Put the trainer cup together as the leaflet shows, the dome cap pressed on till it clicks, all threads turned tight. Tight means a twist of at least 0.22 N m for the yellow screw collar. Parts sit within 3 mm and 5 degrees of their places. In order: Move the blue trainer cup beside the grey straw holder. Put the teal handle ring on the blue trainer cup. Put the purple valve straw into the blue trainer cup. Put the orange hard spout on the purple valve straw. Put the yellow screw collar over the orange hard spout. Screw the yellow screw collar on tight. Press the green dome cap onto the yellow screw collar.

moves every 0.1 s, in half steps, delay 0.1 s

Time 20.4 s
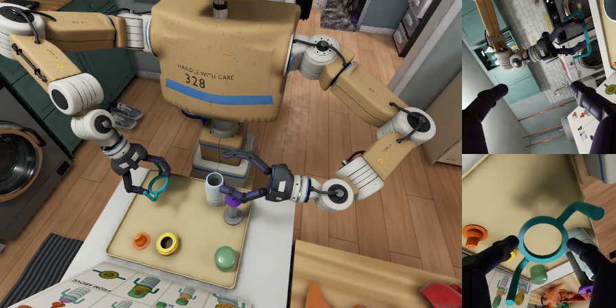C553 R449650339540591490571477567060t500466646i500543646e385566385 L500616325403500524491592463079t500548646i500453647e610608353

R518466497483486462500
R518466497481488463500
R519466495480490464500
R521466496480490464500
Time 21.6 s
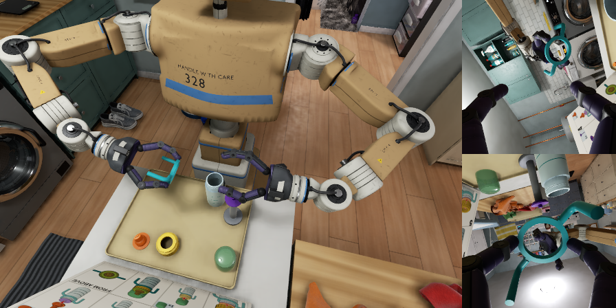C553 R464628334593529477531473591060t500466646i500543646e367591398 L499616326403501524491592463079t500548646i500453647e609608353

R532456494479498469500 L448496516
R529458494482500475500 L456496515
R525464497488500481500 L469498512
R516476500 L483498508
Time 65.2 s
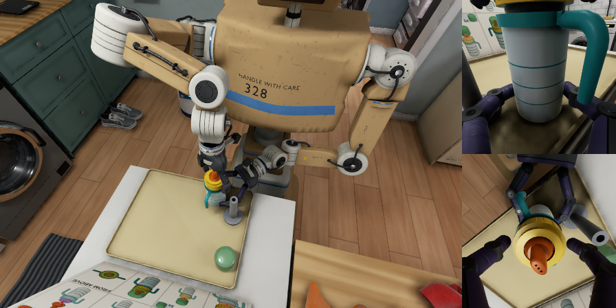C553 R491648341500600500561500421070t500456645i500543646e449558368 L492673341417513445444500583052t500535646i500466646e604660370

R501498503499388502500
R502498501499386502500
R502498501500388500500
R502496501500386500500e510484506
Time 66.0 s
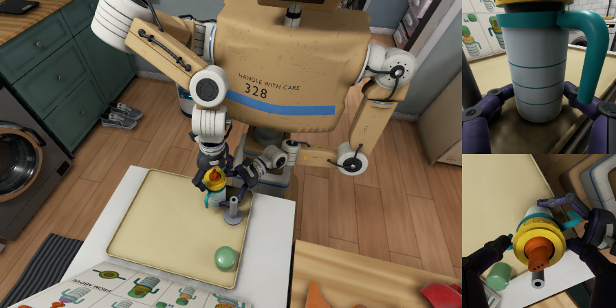C553 R491648341500600500569500573070t500456645i500543646e452552370 L492673341417513445444500583052t500535646i500466646e604660370

R501496503498384499500
R502496504500384500500
R501498503500386500500e517484506
R502498501500388500500
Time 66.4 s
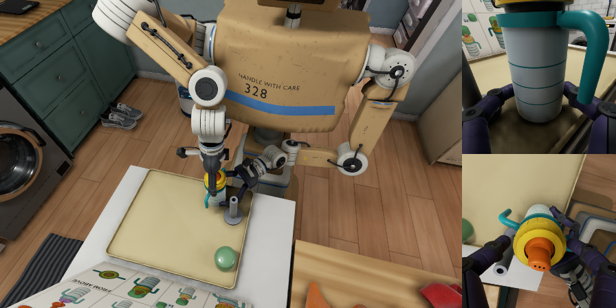C553 R491648341500600500493500600070t500456645i500543646e454549372 L492673341417513445444500583052t500535646i500466646e604660370

R501496503498388499500
R501498503498386499500
R501498503498388499500e503500499
R501498503499388502500
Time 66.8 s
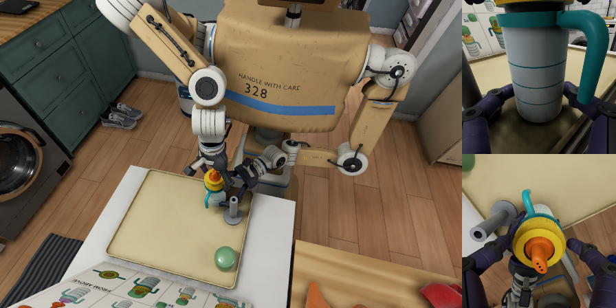C553 R491648341501600500429500571070t500456645i500543646e457546374 L492673341417513445444500583052t500535646i500466646e604660370

R501496503500392500500e498506496
R501496503500432500500
R502498501500474500500
hold
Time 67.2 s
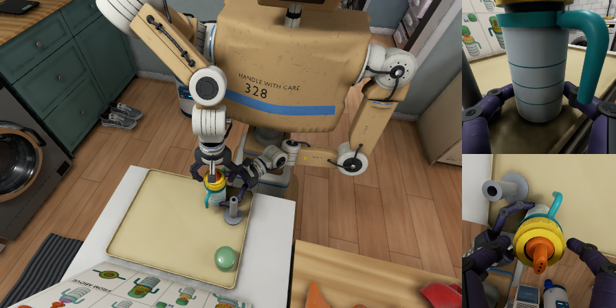C553 R492648341500600501400500502070t500456645i500543646e457546373 L492673341417513445444500583052t500535646i500466646e604660370

Rt500506500i500495500
hold
Ri500495500
Rt500505500i500495500
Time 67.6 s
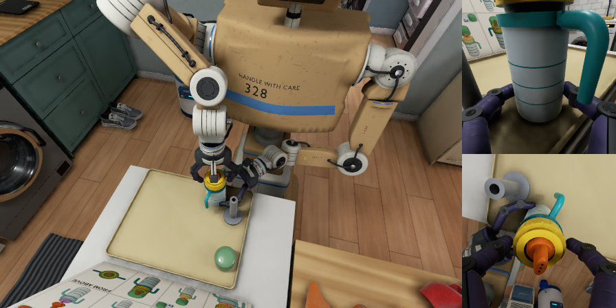C553 R492648341500600500400500497065t500459646i500541646e457546373 L492673341417513445444500583052t500535646i500466646e604660370

Rt500505500i500495500
Rt500500501i500499500
Rt500508499i500487498
Rt500517496i500474494
R501498503t500523494i500466490
hold
Rt500524494i500466490
hold
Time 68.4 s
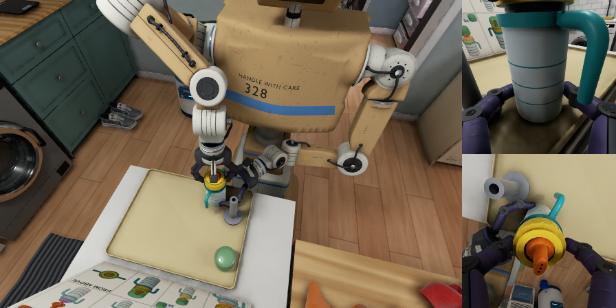C553 R491648341500600500400500497054t500465646i500536646e457546373 L492673341417513445445500583052t500535646i500466646e604660370

hold
R501498503500546500500
R502498501500590500500
R502498501500610500500
R502498501500612500500
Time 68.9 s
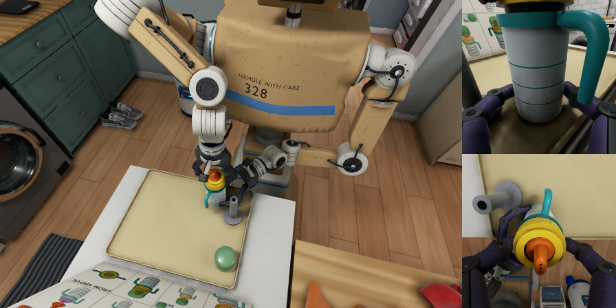C553 R491648341500600500404500528054t500465646i500536646e456547373 L492673341417513445445500583052t500535646i500466646e604660369

R501498503500612500500
R501498503500612500500
R502498501500610500500e492512493 Lt500476493
R502498501500614500500
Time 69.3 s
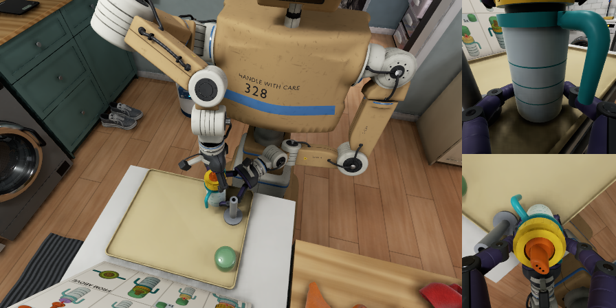C553 R491648341501600500461500592054t500465646i500536646e452551371 L492673341417513445445500583052t500535646i500466646e604660369

R501498503502614501500
R501498503502612501500
R502498501500612500500
R502498501500610500500e496512495
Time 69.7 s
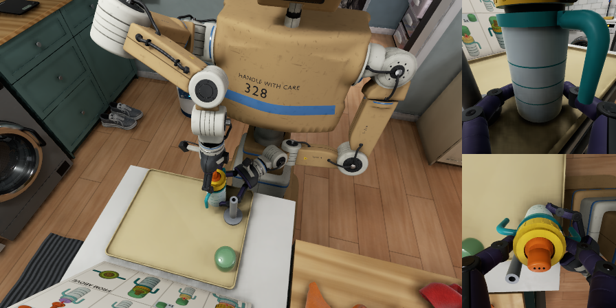C553 R491648341500600500541500591054t500465646i500536646e450554369 L492673342417513445445500583052t500534646i500465646e604660370

R501498503500610500500
R501498503502612501500
R501498503502614501500
R501498503500612500500
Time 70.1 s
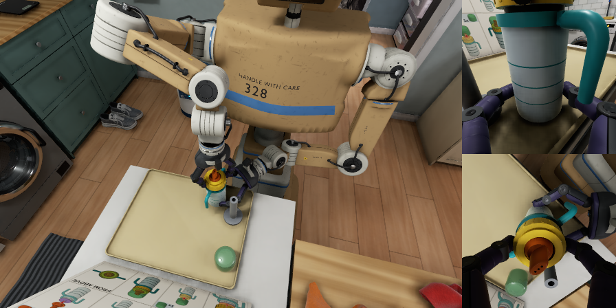C553 R491648341500600500594500534054t500465646i500536646e449557368 L492673341417513445445500583052t500534646i500465646e604660369

R501498503500610500500e496512495
R501498503500612500500e501500498
R501498503500614500500e504494500
R501498503500612500500
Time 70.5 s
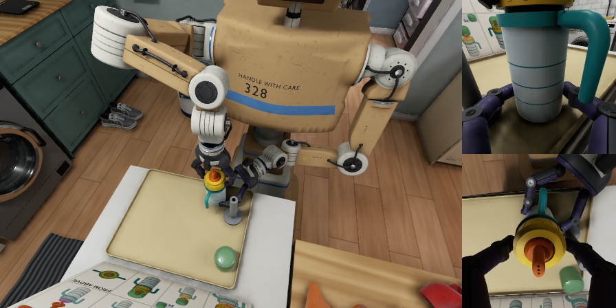C553 R491648341500600500590500456054t500465646i500536646e448559367 L492673341417513445445500583052t500534646i500465646e604660370

R501498503500612500500
R501498503500604500500t500518496i500474494e499508497
R501498503500566500500t500506499i500491499
R501496503500526500500t500499500i500501500
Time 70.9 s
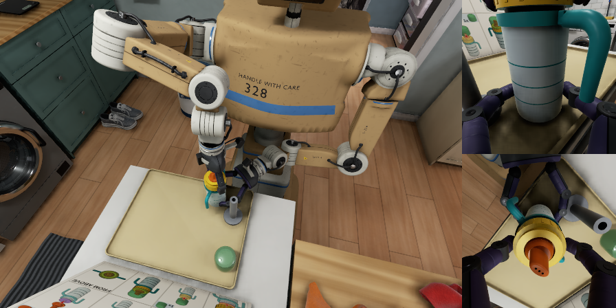C553 R491648341500600500535500406055t500465646i500536646e448560367 L492673341417513445445500583052t500534646i500465646e604660370

Rt500497500i500503500
R502498501t500495500i500504500
Rt500493500i500506500
Ri500504500
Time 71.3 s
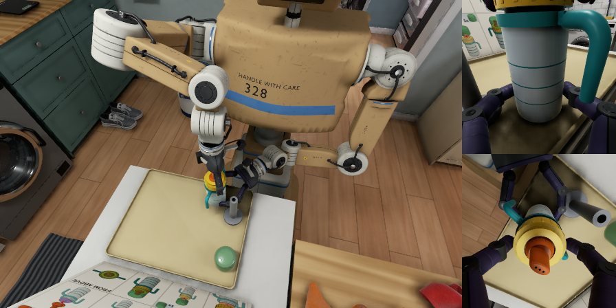C553 R491648341500600500531500405063t500460646i500540646e448560367 L492673341417513445445500583052t500534646i500465646e604660370

Rt500497500i500502500
R501498503500492500500
R501498503500456500500
R502496501500414500500e507486504
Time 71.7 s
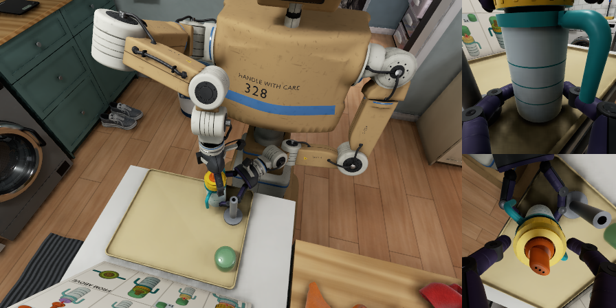C553 R491649341500600500533500405070t500456646i500543646e448560367 L492673341417513445444500583052t500534646i500465646e604660370

R502496501500392500500
R502496501500386500500
R501498503500386500500e509484505
R502498501498386499500
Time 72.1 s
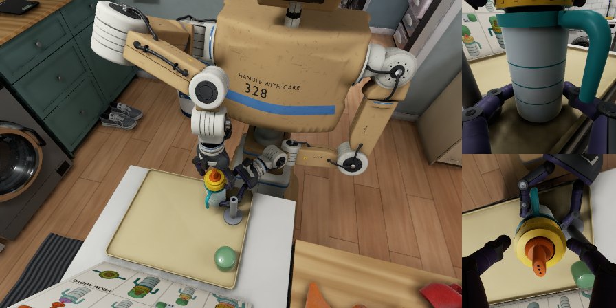C553 R491648341500600500585500448070t500456646i500543646e449558368 L492673341417513445444500583052t500534646i500465646e604660370

R501498503500386500500
R502498501500388500500
R502496501500388500500e512484507
R502496501498386499500
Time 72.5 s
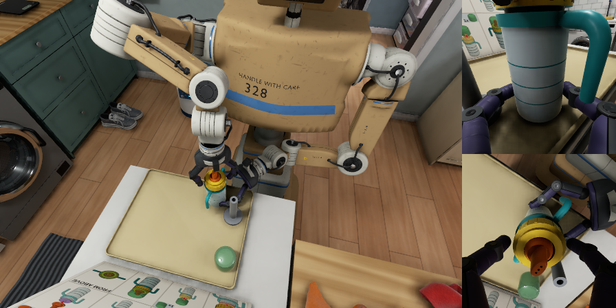C553 R491649341500600500593500536070t500456646i500543646e451555369 L492673341417513445444500583052t500534646i500465646e604660370

R501496503498386499500
R501498503497384501500e513484506
R502498501499386502500
R503496502500386500500
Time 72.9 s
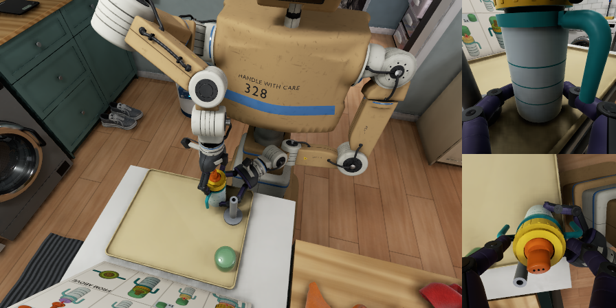C553 R491648341500600500537500593070t500456646i500543646e453551371 L492673341417513445444500583052t500534646i500465646e604660370

R503498502500386500500
R501498503500388500500e515486507
R501498503500390500500
R501496503498386499500
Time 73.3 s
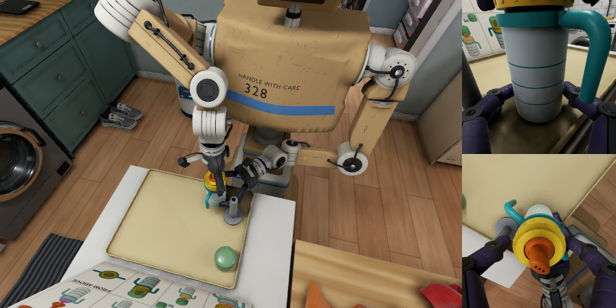C553 R492649341500600500468500595070t500456646i500543646e455548372 L492673341417513445444500583052t500534645i500465646e604660370

R501496503498384499500
R501498503500388500500e503498499
R502498501500386500500
R502498501500394500500e498504496
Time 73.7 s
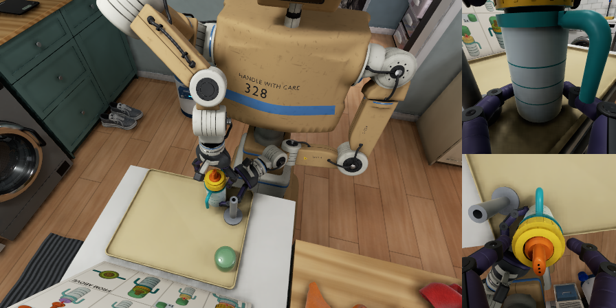C553 R492648341500600500405500532070t500456646i500543646e457546373 L492673341417513445444500583052t500534646i500465646e604660370

R501498503500432500500
hold
R501496503500496500500
Rt500505500i500495500
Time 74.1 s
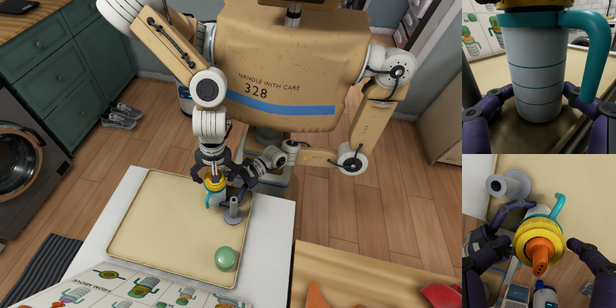C553 R491649341500600501400500492070t500456646i500543646e457546373 L492673341417513445444500583052t500534646i500465646e604660370

hold
Rt500505500i500495500
Rt500505500i500495500
Rt500505500i500495500
Rt500500501i500499500
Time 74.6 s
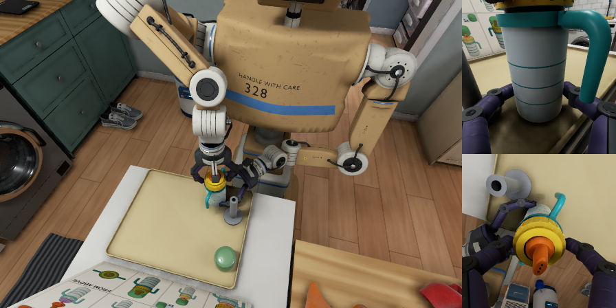C553 R491648341500600501400500492058t500462646i500538646e457546373 L492673341417513445444500583052t500534646i500465646e604660370

Rt500507499i500488498
Rt500517496i500475494
Rt500524493i500466490
Rt500523494
R502498501t500524494i500466490
Rt500523494
hold
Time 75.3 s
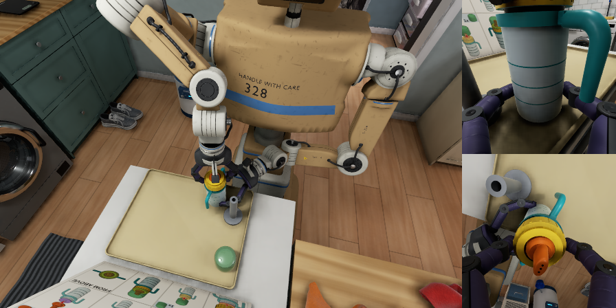C553 R492648341500600501400500492054t500465646i500536646e457546373 L492673341418513445444500583052t500534646i500465646e604660370

R501498503498506499500
R501498503500542500500
R502498501500582500500
R502498501500602500500
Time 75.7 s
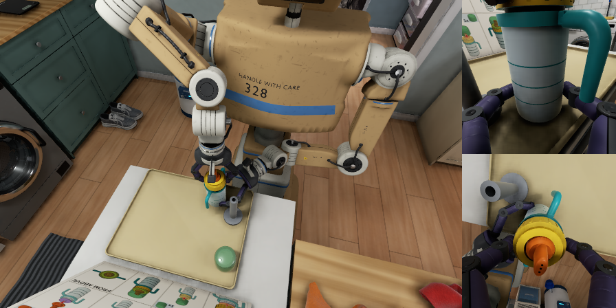C553 R491648341500600500400500504054t500465646i500536646e456547373 L492673341417513445444500583052t500534646i500465646e604660370

R500498500500606500500
R501498503500608500500
R502498501500608500500
R502498501500608500500e494512494
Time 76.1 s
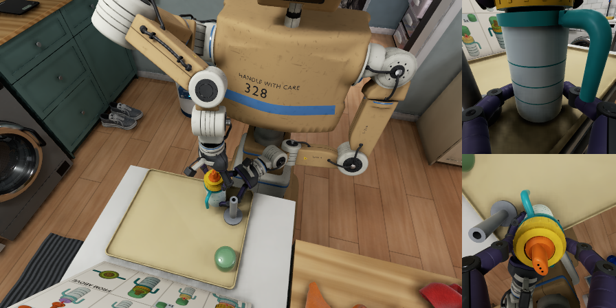C553 R491648341501600500429500570054t500465646i500536646e453550371 L492673341417513445445500583052t500534645i500465646e604660370

R499498502502606501500
R501498503502608501500
R501498503500604500500
R501498503499606502500
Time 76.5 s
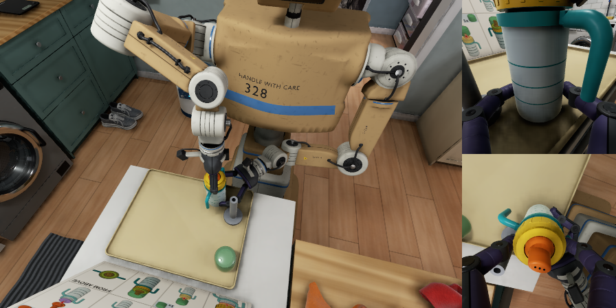C553 R491649341500600500508500600054t500465646i500536646e451553370 L492673341417513445445500583052t500534645i500465646e604660370

R499498502500606500500
R502498501500606500500e497512493
R501498503502602501500
R501498503502578501500
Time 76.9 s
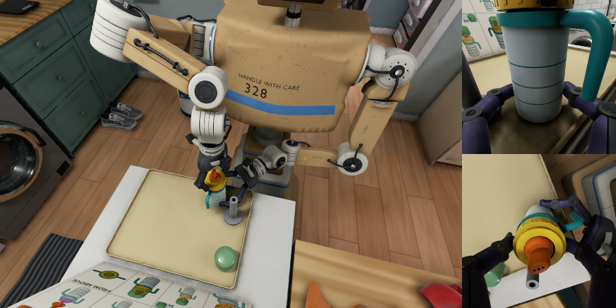C553 R491649341500600500574500567054t500465646i500536646e449556369 L492673341417513445445500583052t500534645i500465646e604660370

R501498503500550500500
R501498503500536500500
R501498503500532500500
R501498503500532500500
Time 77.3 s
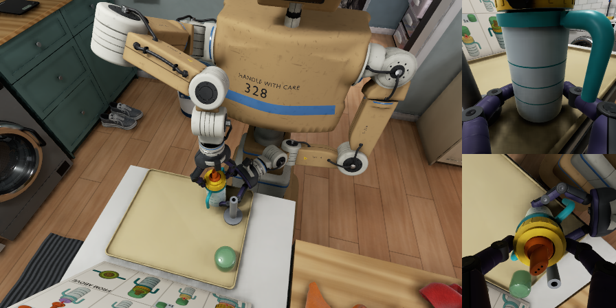C553 R491649341500600500594500535054t500465646i500536646e449558368 L492673342417513445445500583052t500534645i500465646e604660370

R501498503500532500500
R501498503500532500500
R501498503500534500500
R501498503500534500500
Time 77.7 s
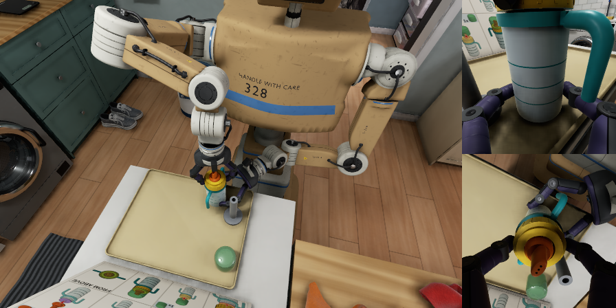C553 R491649341500600500599500512054t500465646i500536646e448559367 L492673342417513445445500583052t500534645i500465646e604660370

R501498503500532500500e503500499
R502498501500532500500
R501498503500534500500
R501498503500534500500
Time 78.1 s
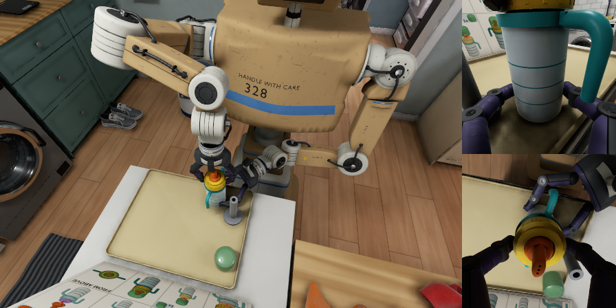C553 R491649341500600500599500489054t500465646i500536646e448560367 L492673342417513445445500583052t500534645i500465646e604660369

R501498503500532500500
R502498501500526500500
R502498501500518500500
R502498501500500500500 L502498501500500500500
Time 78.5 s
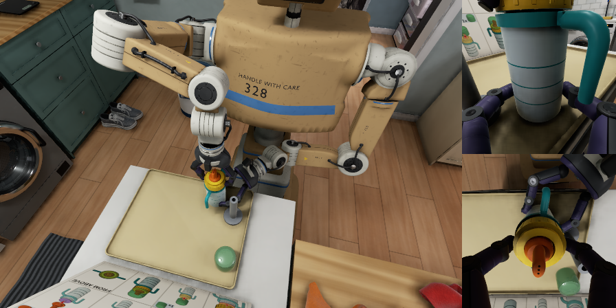C553 R491649341500600500595500470054t500465646i500536646e448561367 L492673342417513446445500584052t500534645i500464647e604660369

hold
hold
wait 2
Rt500521495i500469491
Rt500510499i500485498
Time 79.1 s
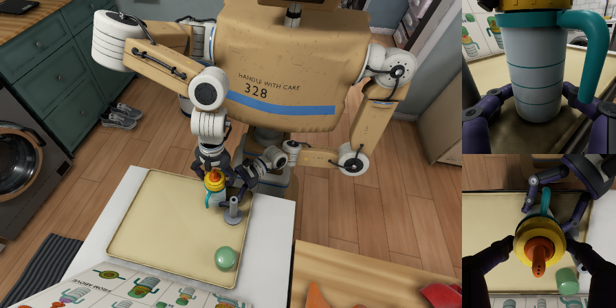C553 R491649341500600500596500471054t500465646i500536646e448561367 L492673342417513446446500584052t500533645i500464647e604660369

Rt500499500i500501500
Rt500497500i500502500
R501498503t500496500i500504500
Rt500492500i500507500
Ri500508500
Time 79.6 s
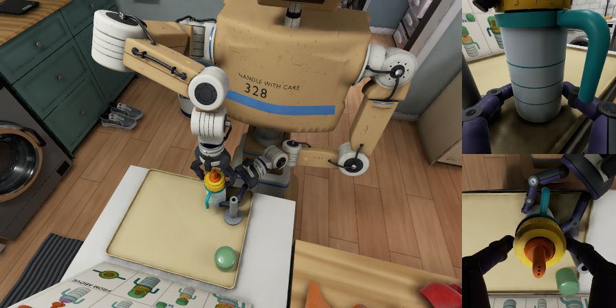C553 R491649341500600500596500471060t500462646i500539646e448561367 L492673342417513446445500584052t500533645i500464647e604660369

Ri500504500
hold
R501478503e506478509
R501454503e508456521
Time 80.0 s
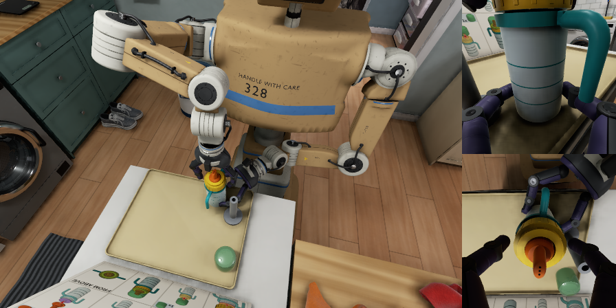C553 R491649341500600500596500471073t500455646i500545646e448561367 L492673342417513446445500584052t500533645i500464647e604660369

R502440501
R503442499
R505460489500494500500
R506482475498488499500
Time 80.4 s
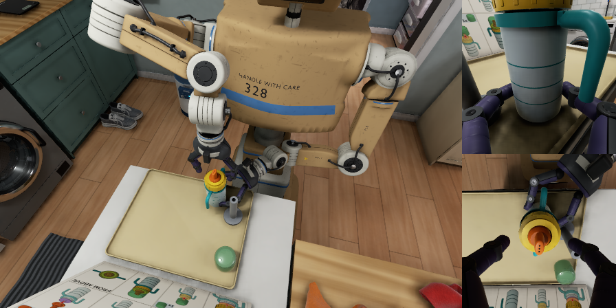C553 R491639341500600500596500471073t500455646i500545646e449553371 L492673342417513446445500584052t500533645i500464647e604660369

R507502453497474498500
R512518435493460496500
R514528422491444495500
R514532419490434494500
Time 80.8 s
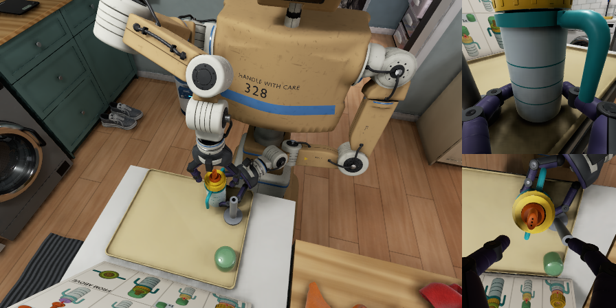C553 R493639331502600498599498488073t500455646i500545646e453553369 L492673342417513446445500584052t500533645i500464647e604660369

R514532419485428493500
R514530419483426494500
R512530418483428497500
R514532415483430497500
